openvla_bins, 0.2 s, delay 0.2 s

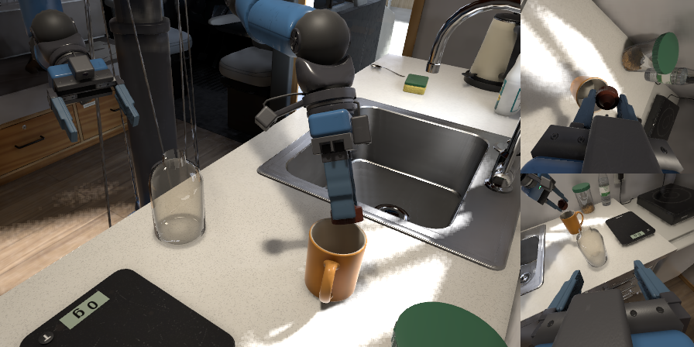R -265 -84 694, 52 80 -29, -78 31 -54, 94. L 112 44 543, 14 99 1, -28 5 -96, 41. Camera 1383, 4 -84 -54

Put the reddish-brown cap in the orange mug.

128 128 128 128 128 128 255 128 134 131 128 128 128 73
